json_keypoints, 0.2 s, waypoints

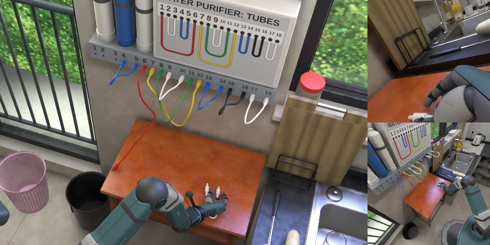R 628 -257 25, 89 19 -42, 20 -98 -3, 12, tips 15 27 125, 15 66 126, 7 43 74. Base. Camera -333 -455 1649, 59 22 -78, 40 -91 4
{"arm": {"points": [521.1, -280.4, 74.7, 624.6, -241.4, 25.3, 631.0, -273.1, 24.2], "thumb": [14.7, 27.2, 124.8], "index": [15.0, 66.0, 125.8], "middle": [6.7, 43.1, 73.7]}, "base": [0.0, 0.0, 0.000]}

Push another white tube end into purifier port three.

{"arm": {"points": [528.3, -278.8, 63.1, 631.2, -239.6, 13.0, 637.8, -270.6, 12.2], "thumb": [14.7, 26.6, 124.4], "index": [14.8, 65.7, 125.7], "middle": [6.7, 43.2, 73.9]}}
